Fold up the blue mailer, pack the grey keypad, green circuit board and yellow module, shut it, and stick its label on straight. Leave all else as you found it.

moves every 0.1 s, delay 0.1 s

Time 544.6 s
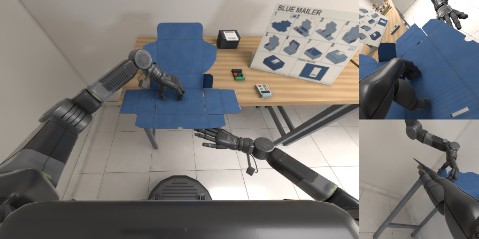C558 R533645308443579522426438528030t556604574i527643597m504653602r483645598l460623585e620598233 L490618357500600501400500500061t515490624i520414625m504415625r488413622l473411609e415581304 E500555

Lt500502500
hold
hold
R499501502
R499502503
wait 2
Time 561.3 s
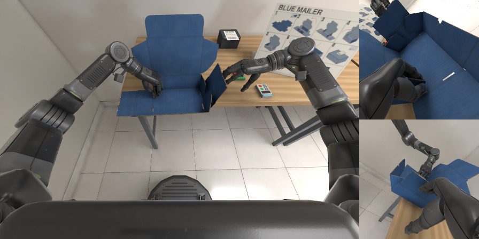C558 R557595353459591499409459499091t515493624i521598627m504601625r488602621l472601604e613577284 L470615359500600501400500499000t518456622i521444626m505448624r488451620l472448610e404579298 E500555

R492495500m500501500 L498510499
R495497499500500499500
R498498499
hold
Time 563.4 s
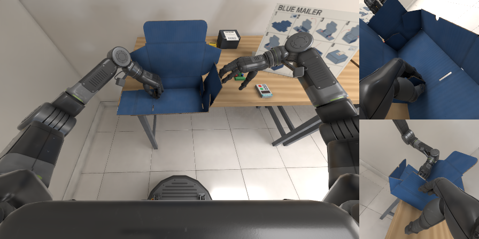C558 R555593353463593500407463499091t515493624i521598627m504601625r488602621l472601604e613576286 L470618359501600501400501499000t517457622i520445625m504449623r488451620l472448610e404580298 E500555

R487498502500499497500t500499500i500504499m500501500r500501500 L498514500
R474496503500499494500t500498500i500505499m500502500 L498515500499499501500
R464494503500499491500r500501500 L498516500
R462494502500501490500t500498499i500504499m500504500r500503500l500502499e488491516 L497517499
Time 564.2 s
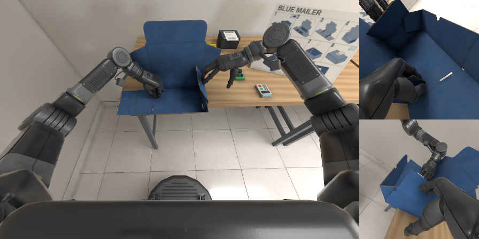C558 R537592352479598501402479503096t515490623i520601626m504604625r488605622l472603603e608574293 L470618360502600501400502499000t519457622i520445624m504449623r488452620l472448610e404581298 E500555

R485513469502528506500t500499500i501505499m501504500r500501500
R488514468503531512500m501504500l500503498
R489513471505531514500i500500501
R489512477506527513500m502502500
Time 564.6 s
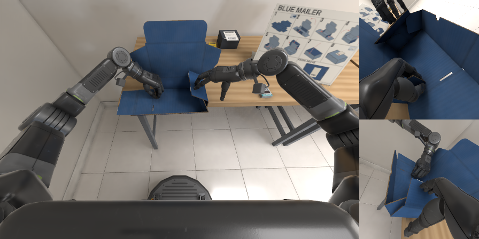C558 R530596342476596511411473536096t515488623i521608624m503608625r487606621l472601604e618577279 L470618360502600501400502499000t519457622i520445624m504449623r488452620l472448610e404581299 E500555

R487511482507526511500m502500500e505525468 L497518499
R486509486507525508500i501498501m502499500e488546474 L497519499
R485508490506526506500m501498500e470562479
R486507495504528504500i502497501m500497500e457565485
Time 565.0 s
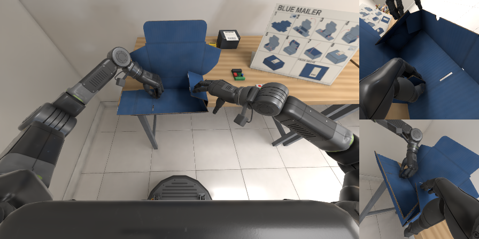C558 R525599334468590531434456561096t515488623i519607623m505609625r488607621l473601604e621586266 L470618360502600501400502499000t519457622i520445624m504449623r488452620l472448610e404581299 E500555

R488505503502526502500i503497501m499498500e454552497
R491503514498516499500
R494503524495507496500i502499500
R497503529493501495500i502499500
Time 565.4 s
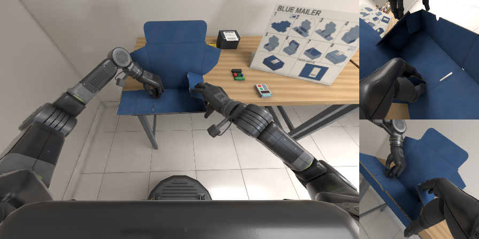C557 R521600335475587543459450576096t515488623i521605624m504607625r488607621l473601604e606606264 L470618360502600502400502499000t519457622i520445624m504449623r488452620l472448610e405581299 E500555

R497504528491500494500
R497503523490500494500i500497501
R497504517490500494500i499495502
R498506512489500494500i499494502
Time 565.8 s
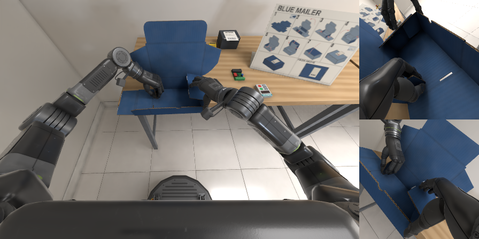C558 R520601343482592534457461581096t516487623i523604624m504607625r488607621l473601604e601603275 L470618360502600501400502499000t519457622i520445624m504449623r488452620l472448610e405581299 E500555

R498507508489500494500t499502500
R499505504492500496500
Ri499498500
Ri498498500
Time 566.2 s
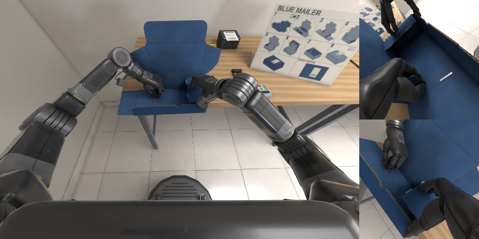C558 R520603345488597522454475585096t515488623i522599626m504607625r488607621l473601604e598600282 L471618360502600501400502499000t519457622i520445624m504449623r488452620l472448610e405581299 E500555

Rt500499500i498497501
hold
Ri499496501
hold
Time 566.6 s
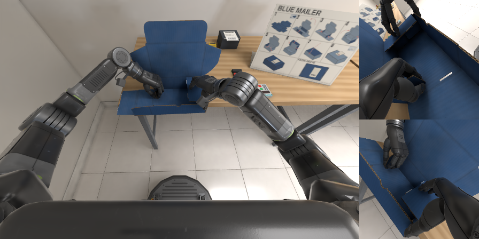C558 R520603345488597522454475585096t515488623i521599626m504607625r488607621l473602604e598600282 L471618360502600501400502499000t519457622i520445624m504449623r488452620l472448610e405581299 E500555

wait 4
Ri499496501
hold
hold
hold
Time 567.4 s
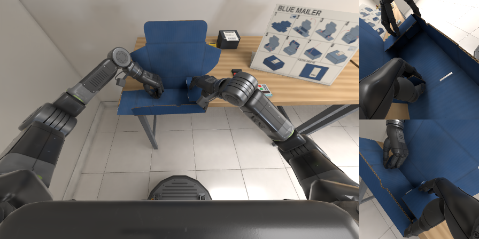C558 R520603345488597522454475585096t515488623i521598626m504607625r488607621l473602604e598600282 L471618360502600501400502499000t519457622i520445624m504449623r488452620l472448610e405581299 E500555

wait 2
Ri500497500
hold
Ri500498500
Ri499495501
R500501502i499494502
hold
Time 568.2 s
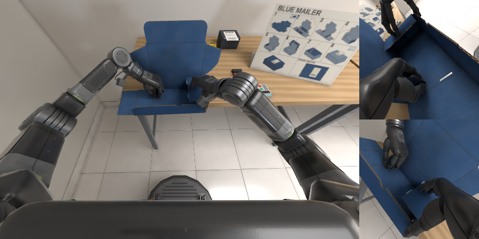C558 R520603345488597522454475585096t515488623i520598626m504607625r488607621l473602603e598600282 L471618360502600501400502499000t519457622i520445624m504449623r488452620l472448610e405581299 E500555

Ri500496501
hold
Ri500498500
hold
Ri500499500
Ri500498500
hold
Ri500496501
Ri500495502
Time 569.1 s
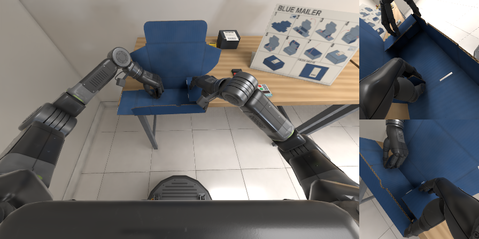C558 R520603345488597522454475585096t515488623i521598626m504607625r488607621l472603603e598600282 L471618360502600501400502499000t519457622i520445624m504449623r488452620l472448610e405581299 E500555

hold
Ri500497500
Ri500498500
Ri500500499
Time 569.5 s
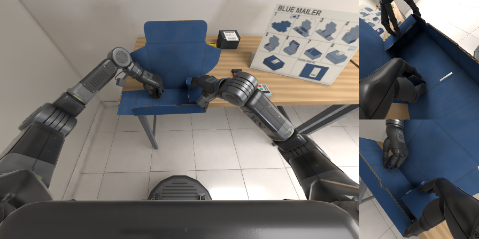C558 R520603345488597522454475585096t515488623i521597627m504607625r488607621l472603603e598600282 L471618360502600501400502499000t519457622i520445624m504449623r488452620l472448610e405581299 E500555

hold
Ri500499500
Ri500496501
Ri500495502
Ri500495502
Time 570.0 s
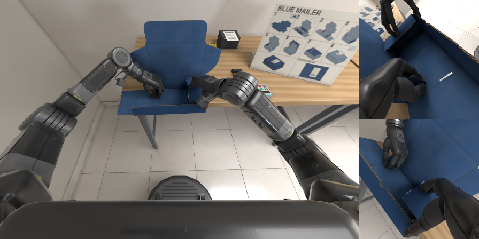C558 R520603345488597522454475585096t515488623i521598626m504607625r488607621l472603603e598600282 L471618360502600501400502499000t519457622i520445624m504449623r488452620l472448610e405581299 E500555

Ri500497500
Ri500498500
Ri500500499
Ri500498500
